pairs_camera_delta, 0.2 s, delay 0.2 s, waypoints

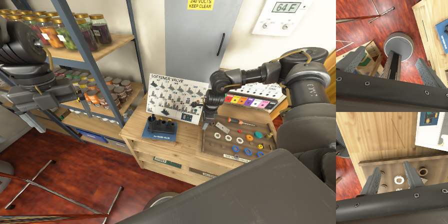R 218 71 681, 0 67 74, 15 -73 66, 50. L -316 26 351, -7 76 65, 82 -33 47, 110. Head -20 48. Camera 1523, 0 -67 -74

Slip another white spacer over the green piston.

R: position x=+80 y=+31 z=+19 rotation rx=-0.1 ry=+0.2 rz=-0.2 | L: position x=+1 y=+0 z=+0 rotation rx=+0.0 ry=-0.5 rz=-0.4 | head pan=+0.4 tilt=+0.1
